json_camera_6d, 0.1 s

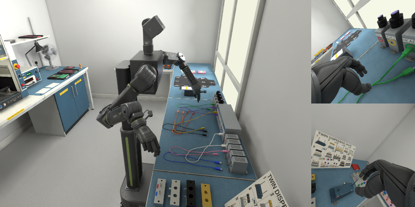R -6 200 776, 23 94 26, 47 13 -87, 25, tips 12 20 105, 20 58 105, 5 58 105, -8 33 55, -18 32 50. L 411 -30 1808, 10 89 44, -26 45 -85, 25, tips 12 -20 104, 20 -58 105, 5 -58 105, -8 -34 56, -18 -33 50. Base. Camera 1698, -1 -89 -46
{"right": {"position": [-0.006, 0.200, 0.776], "rotation": [0.852, -0.327, 0.409, 0.468, 0.127, -0.875], "gripper": 0.025, "thumb": [0.012, 0.020, 0.105], "index": [0.020, 0.058, 0.105], "middle": [0.005, 0.058, 0.105], "ring": [-0.008, 0.033, 0.055], "little": [-0.018, 0.032, 0.050]}, "left": {"position": [0.411, -0.030, 1.808], "rotation": [0.961, 0.025, -0.274, -0.255, 0.454, -0.854], "gripper": 0.025, "thumb": [0.012, -0.020, 0.104], "index": [0.020, -0.058, 0.105], "middle": [0.005, -0.058, 0.105], "ring": [-0.008, -0.034, 0.056], "little": [-0.018, -0.033, 0.050]}, "base": [0.000, 0.000, 0.000]}

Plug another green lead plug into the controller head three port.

{"right": {"position": [-0.008, 0.201, 0.775], "rotation": [0.852, -0.329, 0.407, 0.468, 0.127, -0.875], "gripper": 0.025, "thumb": [0.013, 0.020, 0.105], "index": [0.020, 0.059, 0.106], "middle": [0.005, 0.058, 0.105], "ring": [-0.009, 0.033, 0.055], "little": [-0.018, 0.033, 0.050]}, "left": {"position": [0.409, -0.031, 1.806], "rotation": [0.961, 0.023, -0.275, -0.255, 0.455, -0.853], "gripper": 0.025, "thumb": [0.013, -0.020, 0.104], "index": [0.020, -0.059, 0.105], "middle": [0.006, -0.058, 0.105], "ring": [-0.009, -0.033, 0.056], "little": [-0.018, -0.033, 0.049]}, "base": [0.011, 0.011, -0.047]}
